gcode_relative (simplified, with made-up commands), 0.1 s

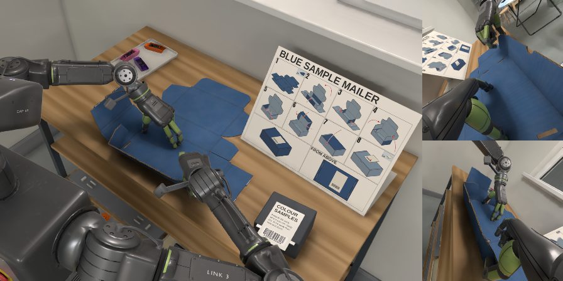R 406 -134 44, 17 19 -97, 69 68 26, 31, tips 16 16 107, 16 79 107, 6 44 74, -10 40 66, -21 39 60. L 520 36 15, 1 -2 -100, -1 100 -2, 96, tips 15 12 123, 24 -104 125, 6 -106 125, -10 -40 66, -21 -39 59. Base. Camera -202 -567 999, 59 35 -73, 51 -86 0

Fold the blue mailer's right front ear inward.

T1 G91 G1 X12.5 Y5.9 Z2.9 A-0.1 B0.0 C2.9 S30.0
